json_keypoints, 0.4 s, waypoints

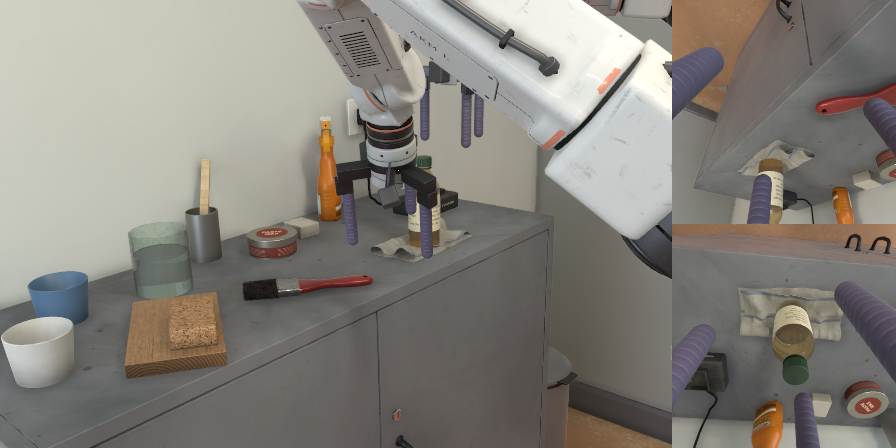R 635 -343 216, 1 0 -100, -74 67 -1, 100. L 561 -53 124, 15 -27 -95, 71 70 -8, 116. Camera -47 780 447, 63 -72 -29, -76 -65 -5
{"right": {"points": [633.9, -343.2, 335.9, 679.6, -383.8, 216.5, 590.7, -302.7, 215.5]}, "left": {"points": [542.5, -20.7, 237.9, 609.1, -5.4, 118.1, 512.9, -100.8, 129.5]}}

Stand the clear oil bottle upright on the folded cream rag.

{"right": {"points": [573.3, -355.1, 344.8, 617.7, -395.6, 224.8, 528.9, -314.4, 224.9]}, "left": {"points": [542.7, -20.6, 237.9, 609.3, -5.3, 118.1, 513.2, -100.8, 129.6]}}
